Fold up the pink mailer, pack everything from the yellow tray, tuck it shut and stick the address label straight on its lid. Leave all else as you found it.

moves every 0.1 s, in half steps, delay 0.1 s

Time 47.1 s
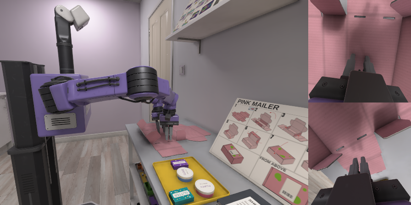C510 R519581433499600499600501499006e491505358 L512588472517595475403512478026e438515534

R519460512497546502513e498476523 L495514470
R525466517497546502500e500484531 L499522491
R531474523497546502506e502490537 L500524500
R535482525497546502500
R538488526496546500507
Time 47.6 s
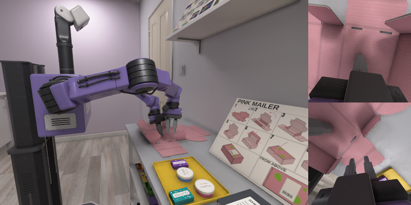C510 R523573436496600497593502465025e491500363 L512590465526594476406518470000e439513533

R541494528496546500500
R541496528497546502504
R540498529498546501500
R540500529498546501500
R540502529498546501500e498514553
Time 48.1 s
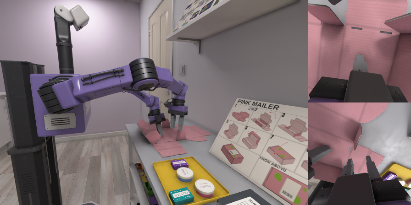C510 R531571442494600496576502435036e491499375 L512590465526593476406518470000e439513533

R542504530498546501500e497522556
R541506528497546502500e495526560
R541508528496546500500e493532564
R541508528496546500500e488534571
R539508528497544499500
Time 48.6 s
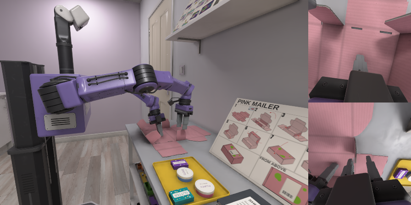C510 R540571448491600496550501413036e491503387 L512590465526593476406518470000e439513533

R527506521498532501500
hold
hold
hold
hold
